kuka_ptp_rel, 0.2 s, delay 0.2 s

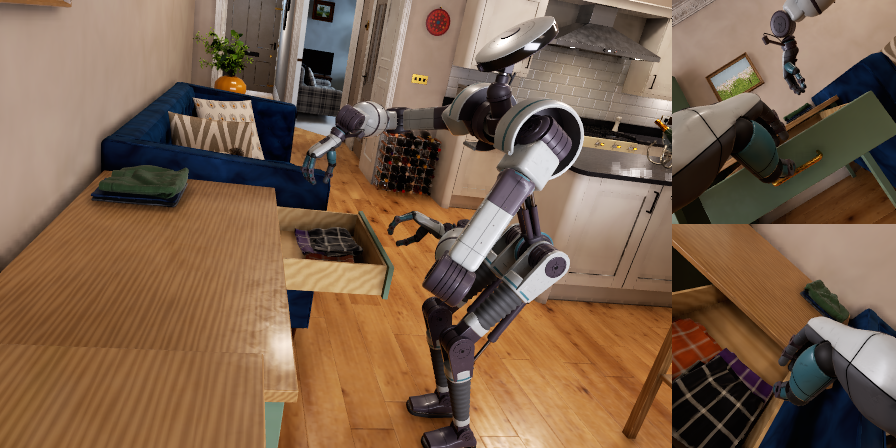R joints 73 69 -53 128 56 -68 42, 611 -265 930, -6 1 -100, 96 26 -6, 31, tips 21 32 153, 30 83 154, 6 83 154. L joints 61 19 -120 128 -67 -112 87, 326 -105 792, 74 -14 -66, -65 12 -75, 38, tips 21 -29 153, 30 -87 154, 6 -87 155. Torso joints 443. Base. Camera 922 1496 1436, -21 -91 -35, -97 16 15

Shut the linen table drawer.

R: PTP_REL {A1 -0.16, A2 -0.01, A3 -0.10, A4 -0.02, A5 -0.14, A6 0.09, A7 0.05}
R: GRIP(30.3)
L: PTP_REL {A1 -1.12, A2 0.15, A3 0.45, A4 -1.26, A5 -1.45, A6 0.34, A7 0.69}
L: GRIP(38.0)
SET_torso({t1 1.2})
